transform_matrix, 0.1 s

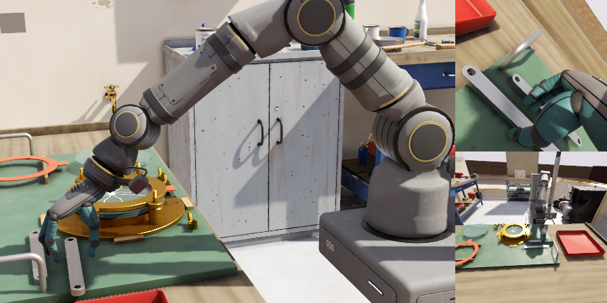R 604 -67 43, 1 -1 -100, 100 1 1, 36, tips 13 13 105, 17 61 105, 3 61 105. Base. Camera 636 885 476, -27 -92 -29, -96 29 -1
matrix: -0.007 1.000 0.014 0.604 1.000 0.007 -0.008 -0.067 -0.008 0.014 -1.000 0.043; gripper: 0.036; thumb: 0.013 0.013 0.105; index: 0.017 0.061 0.105; middle: 0.003 0.061 0.105
base: 0.000 0.000 0.000

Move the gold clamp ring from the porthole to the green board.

matrix: 0.001 1.000 0.013 0.601 1.000 -0.001 -0.007 -0.070 -0.007 0.013 -1.000 0.104; gripper: 0.017; thumb: 0.014 0.028 0.102; index: 0.017 0.053 0.103; middle: 0.003 0.057 0.103
